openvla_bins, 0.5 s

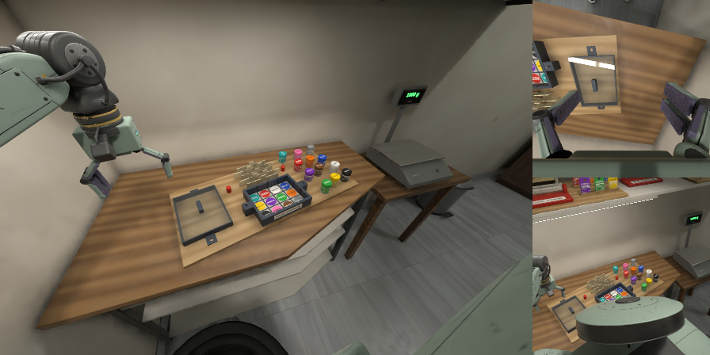R -299 14 422, 0 77 64, -90 28 -34, 120. Base. Camera 1354, 0 -77 -64

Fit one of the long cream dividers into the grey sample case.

128 128 128 128 128 128 255 142 58 129
